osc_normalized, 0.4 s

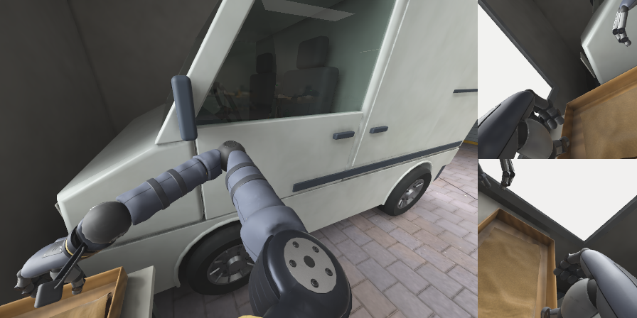R 513 -96 186, 22 12 -97, 83 50 25, 54, tips 15 12 125, 21 81 126, 4 81 126, -12 82 122, -27 84 109. L 531 209 189, 40 -25 -88, -76 45 -47, 20, tips 15 -29 124, 21 -64 125, 4 -65 125, -13 -64 122, -28 -67 109. Base. Head -66 26. Camera 80 -85 582, 37 -82 -43, -91 -41 -1

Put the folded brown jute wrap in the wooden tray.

[0.002, 0.000, -0.001, 0.000, 0.000, 0.000, -0.13, 0.000, 0.000, 0.000, 0.000, 0.000, 0.000, 0.000, 0.000, 0.000, 0.000, 0.000, 0.000, 0.000, 0.000, 0.000, 0.002, 0.000, -0.001, 0.000, 0.000, 0.000, 0.58, 0.000, 0.000, 0.000, 0.000, 0.000, 0.000, 0.000, 0.000, 0.000, 0.000, 0.000, 0.000, 0.000, 0.000, 0.000, -0.015, 0.000, 0.023, 0.000, 0.000]
